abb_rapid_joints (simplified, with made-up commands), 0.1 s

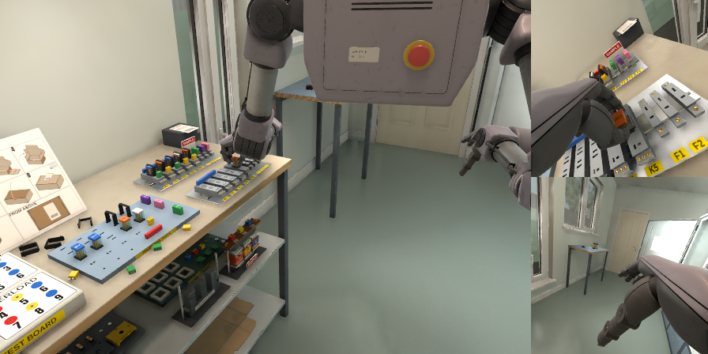R joints -46 11 139 17 -26 17, 316 -239 211, 45 38 -81, 89 -17 42, 96, tips 15 -12 123, 26 105 124, 5 106 125, -16 106 122, -40 102 103. L joints 11 16 71 -22 -74 80, 474 502 62, -1 2 -100, -23 -97 -2, 27, tips 14 -27 124, 22 -69 125, 5 -69 125, -12 -43 55, -28 -40 51. Torso joints 641. Base. Camera -803 2 655, 86 26 -44, 27 -96 -3
T_ROB_R: MoveAbsJ [-45.8,11.5,138.8,17.1,-26.0,17.1], v10, fine, tool0;
T_ROB_R: g_MoveTo 96.0;
T_ROB_R: Set_thumb [15.0,-12.1,123.1];
T_ROB_R: Set_index [25.9,105.5,124.4];
T_ROB_R: Set_middle [5.0,106.4,125.3];
T_ROB_R: Set_ring [-16.1,106.2,121.7];
T_ROB_R: Set_little [-39.7,102.0,103.2];
T_ROB_L: MoveAbsJ [11.4,15.6,70.9,-22.1,-73.8,79.6], v10, fine, tool0;
T_ROB_L: g_MoveTo 26.7;
T_ROB_L: Set_thumb [13.9,-27.0,123.6];
T_ROB_L: Set_index [22.4,-68.6,125.2];
T_ROB_L: Set_middle [5.0,-68.8,124.7];
T_ROB_L: Set_ring [-11.8,-43.3,55.4];
T_ROB_L: Set_little [-27.7,-40.2,50.8];
Set_torso [640.9];
Set_base [0.0,0.0,0.0];

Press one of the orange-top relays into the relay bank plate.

T_ROB_R: MoveAbsJ [-45.8,11.4,138.7,17.2,-25.9,17.0], v10, fine, tool0;
T_ROB_R: Set_index [25.9,105.4,124.4];
T_ROB_R: Set_ring [-16.1,106.2,121.8];
T_ROB_L: MoveAbsJ [11.3,15.6,70.9,-22.2,-73.7,79.6], v10, fine, tool0;
T_ROB_L: g_MoveTo 36.7;
T_ROB_L: Set_thumb [14.9,-21.0,123.6];
T_ROB_L: Set_index [23.4,-74.6,125.2];
T_ROB_L: Set_middle [5.0,-73.8,124.7];
T_ROB_L: Set_ring [-11.8,-41.3,60.4];
T_ROB_L: Set_little [-27.8,-39.2,54.8];
Set_base [-0.1,0.1,0.0];
